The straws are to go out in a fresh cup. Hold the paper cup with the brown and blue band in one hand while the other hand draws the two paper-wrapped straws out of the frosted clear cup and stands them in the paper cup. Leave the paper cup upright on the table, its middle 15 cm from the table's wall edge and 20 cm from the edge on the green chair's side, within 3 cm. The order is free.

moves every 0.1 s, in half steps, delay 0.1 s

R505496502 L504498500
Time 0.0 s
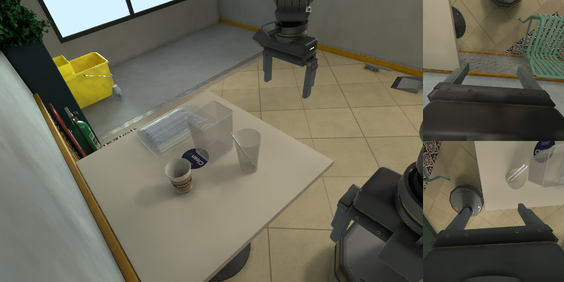C542 R531586391500600500436500577110e558502453 L537581279500600500564500423110e606551288

R504500503e501512502 L504502500
R504510504e501516502 L504512500e496508497
R504522504e501530502 L504524500e497520499
R505534502e504558507 L504536500e497530499
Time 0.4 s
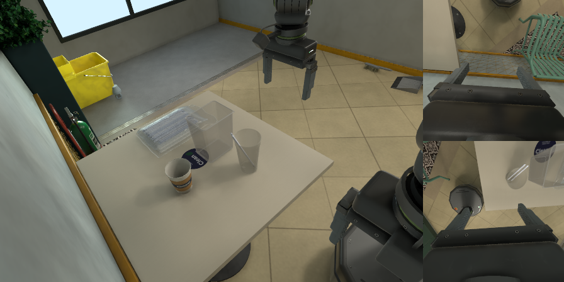C542 R532589392500600500436500577110e558505454 L538584279500600500564500423110e606554288

R505546502e506592513 L504548500e499538498
R504548503e506594513 L504550500e499540498
R504540503e503568505 L504542500e497536499
R504536503e501554502 L504536500e496532497
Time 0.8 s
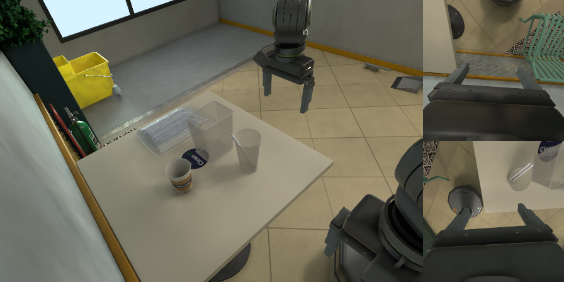C542 R531600392500600500436500577110e559521455 L538595279500600500564500423110e607563288

R504532500e500540500 L504532500e496532497
R504536500e501548502 L504538500e496534497
R504538503e501552502 L504540500e496534497
R504538503e501550502 L504538500e496534497
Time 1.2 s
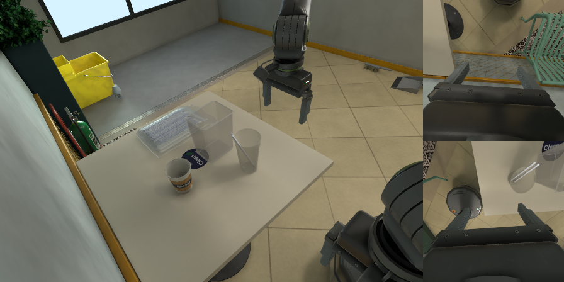C542 R532609391500600500436500577110e559530455 L538604279500600500564500423110e607572288

R504536503e501550502 L504538500e496534497
R505534502e500544500 L504536500e496532497
R504534500e500544500 L504536500e496532497
R503536501e500546500 L504536500e496534497
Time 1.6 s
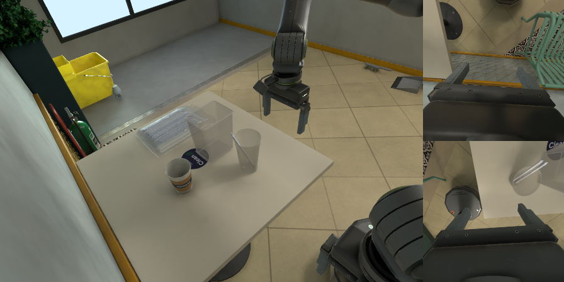C542 R532617391500600500436500577110e559538455 L538612279500600500564500423110e607581288

R504532503e498526496 L504534500e496534497
R504522503e495492489 L504522500e496526496
R505508502e496492493 L504508500
Re500504500
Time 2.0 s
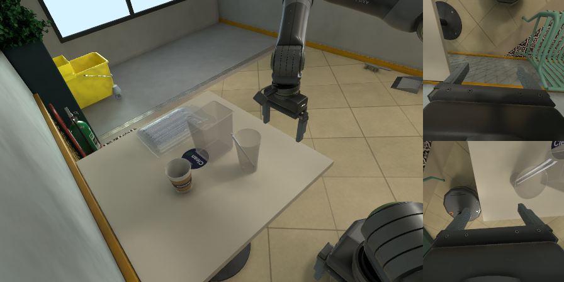C542 R531623391500600500436500577110e558539453 L538617279500600500564500423110e606588288

L504500500
hold
hold
R482490495499506507500
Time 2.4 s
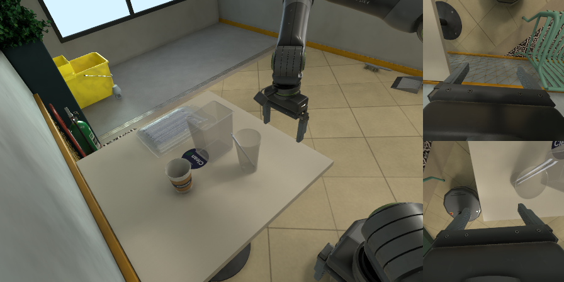C542 R532623391500600500436500577110e558539453 L538618279500600500564500423110e606587288

R459482489497512513500
R439480486497518517500
R424480482498522523500
R415488482497526526500
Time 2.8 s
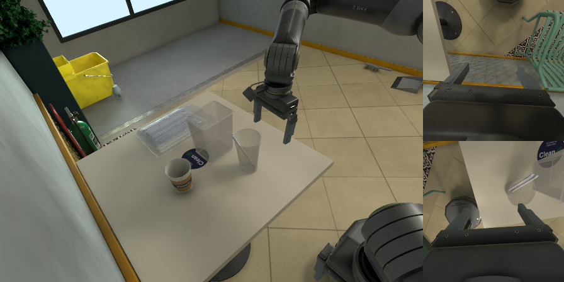C542 R518619388487599499446494584110e557556454 L538618279500600500564500423110e606587288

R413496483495526525500
R410506485495526525500
R408512485495526525500
R407520488495526525500 L504498500
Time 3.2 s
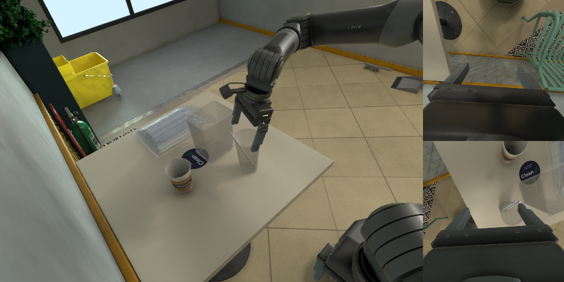C542 R498620384470595499466490593110e554579446 L538618279500600500564500423110e606587288

R407526493495526525500
R411532495494526523500
R413536496494528523500
R417542499494528523500
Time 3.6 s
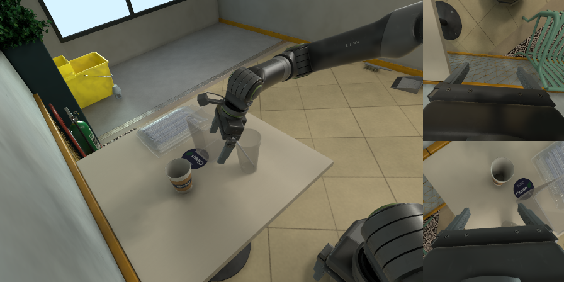C542 R477627383455589503488490599110e552595433 L538618279500600500564500423110e606587288

R423546502494528523500
R432550507494528523500
R441550511493528521500
R455548513494526519500
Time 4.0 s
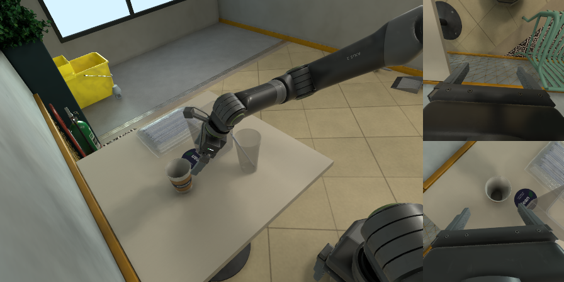C542 R461639384443582510510495599110e552605422 L538618279500600500564500423110e606587288

R466542512495522516500
R479532511497514513500
R488522508497510508500
R494510505
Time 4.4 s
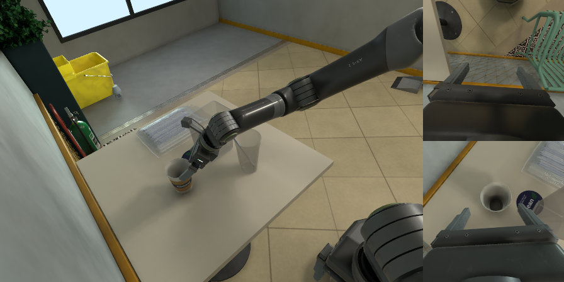C542 R456647386438577515523500597110e553609416 L538618279500600500564500423110e606587288

hold
R501498502501500502500
R503498501
hold
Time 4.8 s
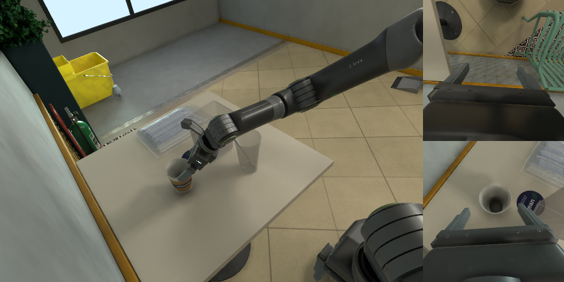C542 R455647386437577515523500597110e553609416 L538618279500600500564500423110e606587288

hold
hold
hold
R506494499
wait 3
R490520507
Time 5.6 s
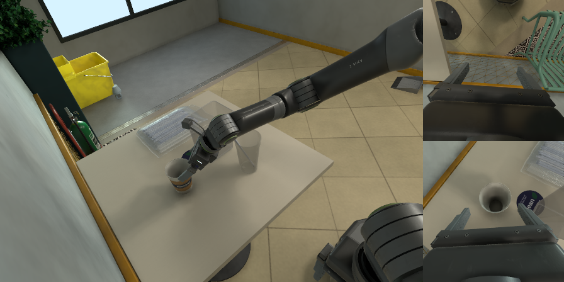C542 R455647386437577515523500597110e553609416 L538618279500600500564500423110e606587288

R478542513
R465554515
R461556515
R470544511
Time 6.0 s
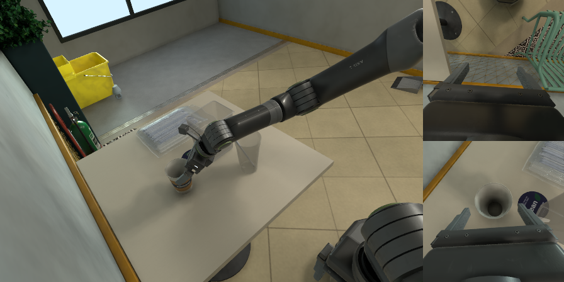C542 R449657389438577515523500597110e550610409 L538618279500600500564500423110e606587288

R480530505500500500478
R487516504
R493508504
R498502501
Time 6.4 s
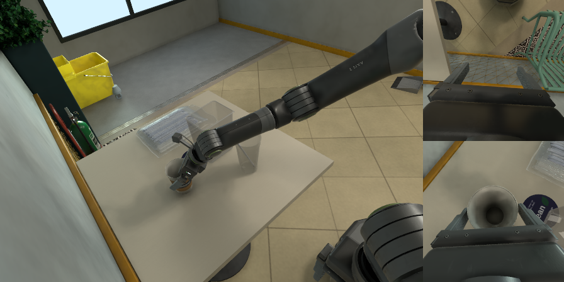C542 R444664391438577515523500597107e547608404 L538618279500600500564500423110e606588288

hold
hold
hold
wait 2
R504496500501500502497
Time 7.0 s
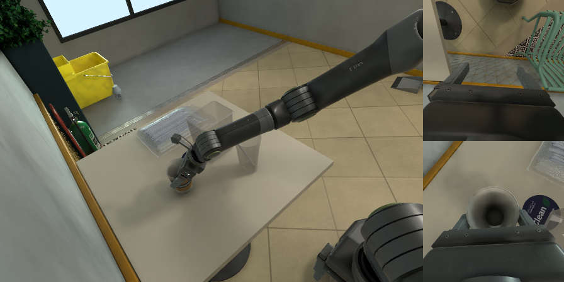C542 R443664391438577515523500597088e547608404 L538618279500600500564500423110e606588288

hold
hold
hold
R504496500498500501497
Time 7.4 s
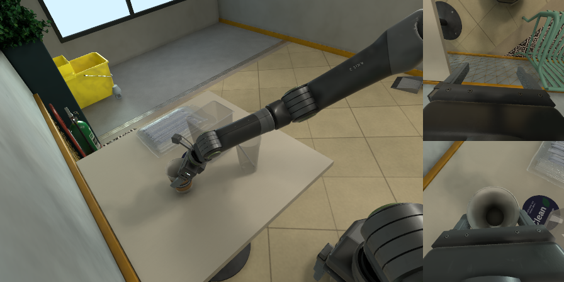C542 R443664391437576515523500597086e547609404 L538618279500600500564500423110e606587288

hold
R503498501500500500500
hold
R505490497500500500497 L505500502504498500500
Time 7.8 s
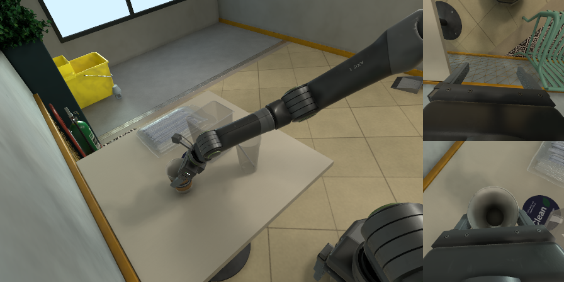C542 R443664391437576515523500597084e547608404 L538618279500600500564500423110e606587288

R507476496 L505502506510494497500
R513466485500496500500 L507504510518490496500
R525464465500488500500 L508504512524486495500
R541462444500478500497 L507502514529482495500
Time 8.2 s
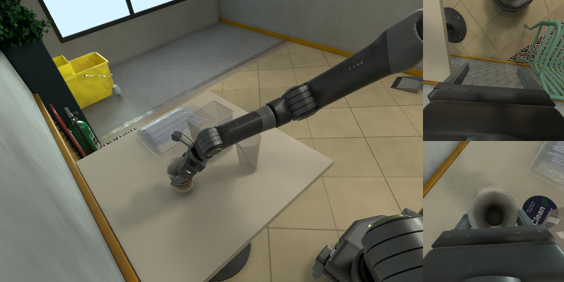C542 R446659387437576512519500598083e549609407 L538619281503599513570507429110e606586284

R554458429500470500500 L507500514530482494500
R560456423500466500500 L506500513530482494500
R564456421500464500500 L505500511530482494500
R568456421500464500500 L506500513530484494500
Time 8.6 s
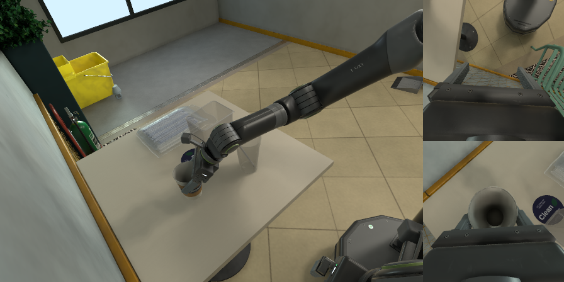C542 R458650370436576497495500600081e555613413 L538619283505593536580518442110e607584278

R569456423500464500497 L506500513530484492500
R572458424500464500500 L506498513530484492500
R574458425500464500500 L504498512530482494500
R575458427500464500500 L504498512530482494500
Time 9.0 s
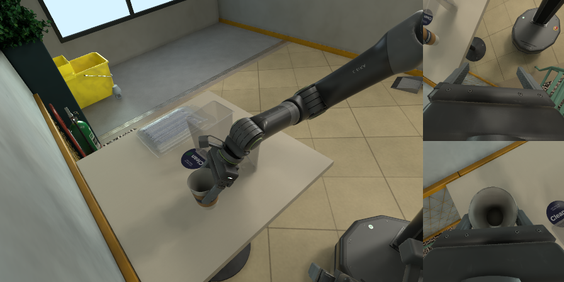C542 R473641354439576480468499595080e559616414 L538619286504582557587525458110e607583273

R576456429499462498500 L505498511530482494500
R579456430499462498500 L505498511530484494500
R581456433498464501500 L505498511530484494500
R582456435498464501497 L505496511530484494500
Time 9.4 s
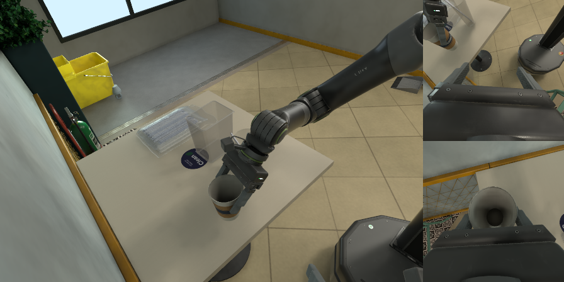C542 R490631339446576464444500583080e561619412 L538619288500567574593527476110e609585269

R584456436500462500500 L505498511530484494500
R584456436500462500500 L505498511530482494500
R585458438499462498500 L504496512530482494500
R587458441499462498500 L504496512530484494500
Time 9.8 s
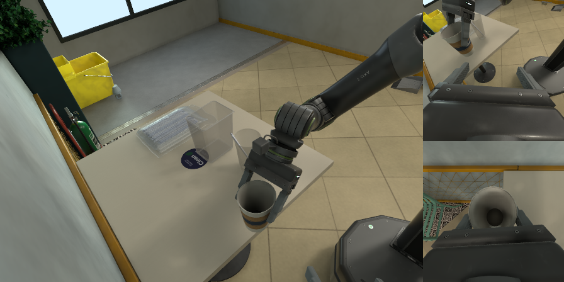C542 R508622325459576450423500563079e562622404 L538619291492548587596526495110e612589267

R586460444500464500500 L504498512530484494500
R579464447500466500500 L505498511530484494500
R569468450500470500500 L504498509530484494500
R554474460500478500500 L503498510530484494500
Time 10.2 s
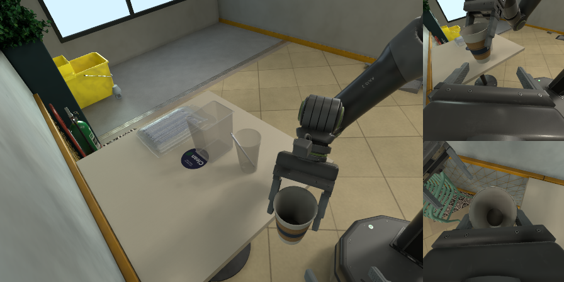C542 R525615313473576441409500542078e563625391 L538619293483527595597520512110e616595267

R539482471500486500500 L504500512530484492500
R523490484500492500500 L504498512530484492500
R512494492 L504500512530484494500
L504500513530486494500
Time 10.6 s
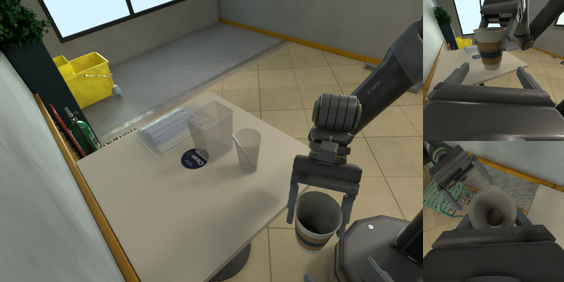C542 R530612309477576440406500535078e565626384 L537620295472506596596510527110e620603269

L504502512526488494500
L504502509518490496500
L505500506513494498500
L504500504508496498500
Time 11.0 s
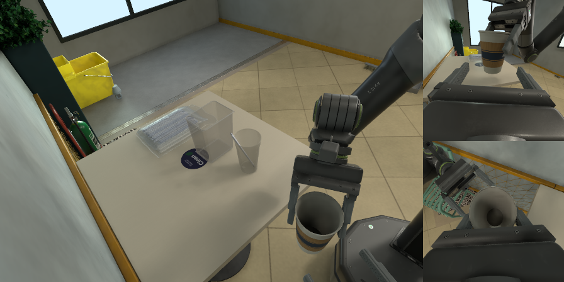C542 R530612309477576440406500535078e565626384 L537621297465493593594501535110e623608272

hold
L505498502
L505496502501500502500
hold
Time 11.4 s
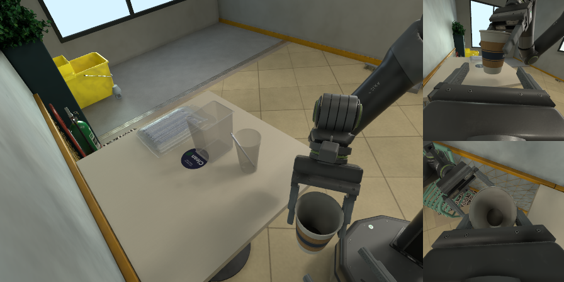C542 R530612309477576440407500535078e565626384 L537621297464491593593500536110e624608272

hold
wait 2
L507496501
L509494500
hold
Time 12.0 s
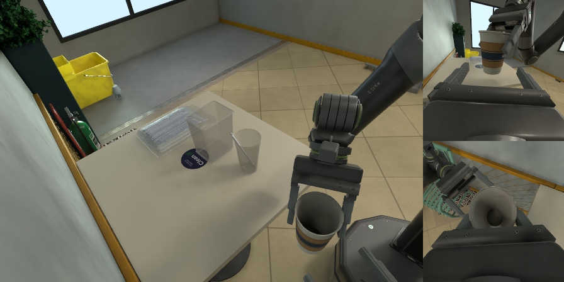C542 R530612309477576440407500535078e565626384 L537621297464491593593500536110e624609273

hold
L504498504
L495496522
L486494545
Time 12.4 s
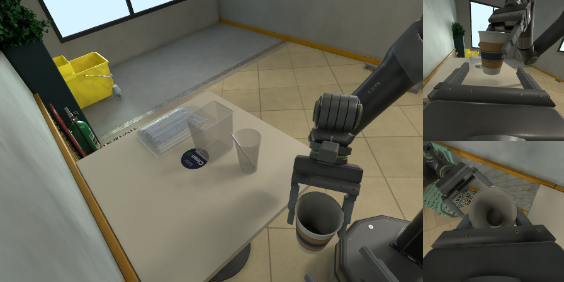C542 R530612309477576440407500535078e565626384 L537621299464491593593500536110e624609274

L479492562
L477492567
L482492558
L488492544500500500468
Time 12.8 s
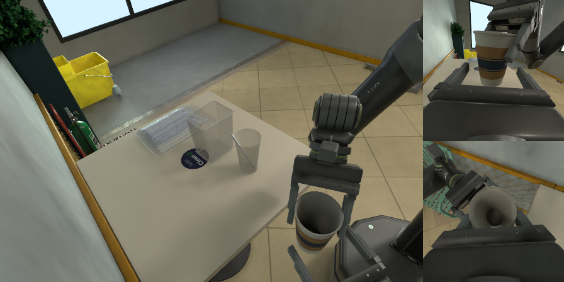C542 R530612309477576440407500536078e565626384 L532619312464491593593500536110e620608281

L492494529
L496494520
L501496511
hold
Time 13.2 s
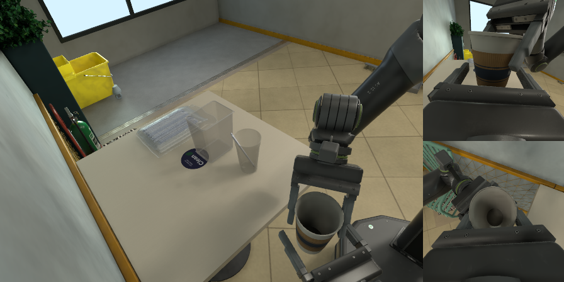C542 R530612309477576440407500535078e565626384 L529619317464491593593500536097e619606284

hold
hold
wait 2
L506496499500500500497
hold
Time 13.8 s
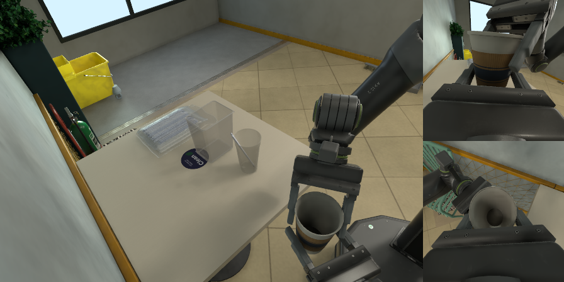C542 R530612309477576440407500535078e565626384 L530619317464491593593500536078e619606284

hold
L505498502
L505498502500500500497
hold
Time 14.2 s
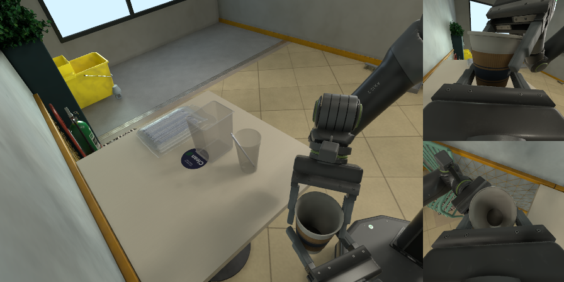C542 R530612309477576440407500535078e565626384 L530619317464491593593500536072e619607284

L504496500500500500497
hold
L504496500500500500497
hold
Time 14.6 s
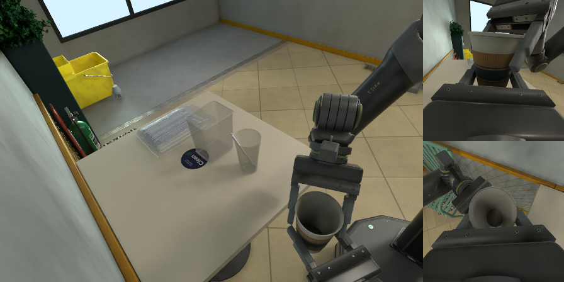C542 R530612309477576440407500535079e564626384 L529619317464492593593500536068e619606284

hold
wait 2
L506498499500500500497
hold
hold
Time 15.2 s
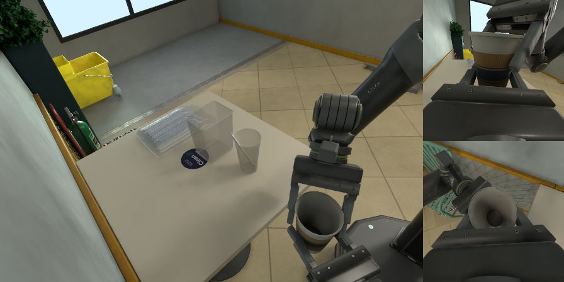C542 R530612309477576440407500535079e565626384 L530619317464492593593500536066e619606284

hold
R503498501500498500532 L505496502
hold
hold
hold
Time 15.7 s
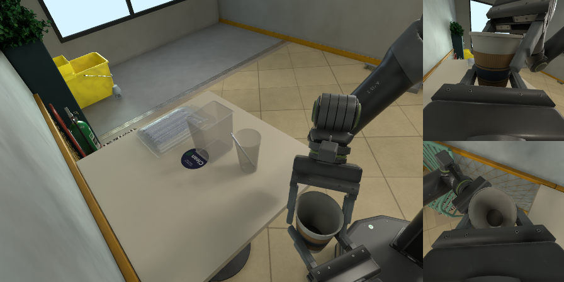C542 R530612309478576439406500535095e564626384 L529619317464492593593500536066e619607284

hold
hold
R504496500
R508484512
R512470523
